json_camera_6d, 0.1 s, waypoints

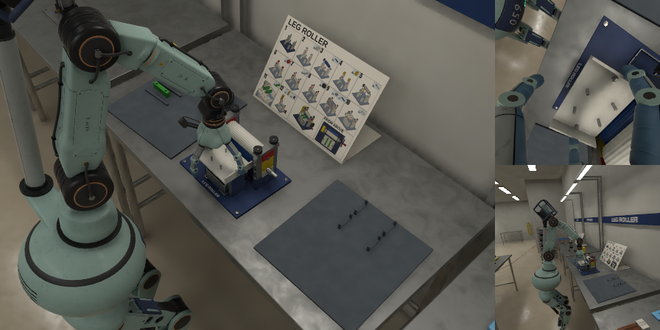R -95 -11 1469, -5 69 73, 76 -45 47, 139, tips 0 -66 150, 74 34 145, -78 36 143. Base. Camera 2076, 0 -66 -75
{"arm": {"position": [-0.095, -0.011, 1.469], "rotation": [-0.644, -0.576, 0.503, 0.764, -0.445, 0.468], "gripper": 0.139, "thumb": [0.000, -0.066, 0.150], "index": [0.074, 0.034, 0.145], "middle": [-0.078, 0.036, 0.143]}, "base": [0.000, 0.000, 0.000]}

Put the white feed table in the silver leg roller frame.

{"arm": {"position": [-0.095, -0.011, 1.469], "rotation": [-0.644, -0.569, 0.511, 0.763, -0.440, 0.473], "gripper": 0.124, "thumb": [0.000, -0.066, 0.150], "index": [0.054, 0.026, 0.151], "middle": [-0.057, 0.027, 0.150]}, "base": [0.000, 0.000, 0.000]}
